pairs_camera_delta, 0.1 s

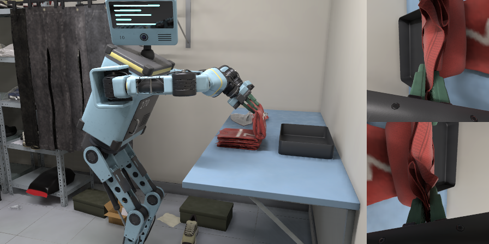R 339 -58 1628, 76 63 17, 65 -74 -16, 8. L 371 -88 1737, 62 74 -25, -54 64 55, 9. Base. Camera 1361, 0 -97 -25

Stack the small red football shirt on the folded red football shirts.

R: position x=-12 y=-1 z=+3 rotation rx=+0.0 ry=+0.2 rz=-0.5 grip=-3 | L: position x=-11 y=+0 z=+4 rotation rx=+0.0 ry=-0.1 rz=+0.0 grip=-3 | base forward=+0 left=+0 turn_left=+0.0
